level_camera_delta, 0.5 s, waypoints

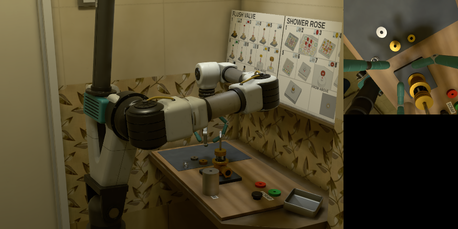R 121 634 1740, 0 100 1, 79 0 -62, 48, tips 0 -31 167, 26 15 168, -26 15 168. Camera 727, -1 27 96, 100 2 0

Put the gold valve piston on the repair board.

R543472413499500500499t500500500i500500500m501500500
